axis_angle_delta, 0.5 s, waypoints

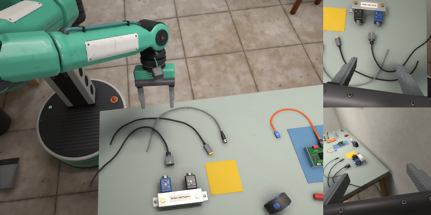R 521 -36 358, 44 85 -30, 89 -46 3, 110. L 362 494 223, 47 -3 -88, -10 -99 -2, 76. Camera 710 502 846, -47 0 -88, 11 99 -5

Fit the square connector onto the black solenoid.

right position: 0.0 0.0 0.0; rotation: 0.48 -0.87 0.15 0.1
left position: 9.7 0.6 -8.8; rotation: -0.24 0.14 0.96 5.2; gripper: 7.2
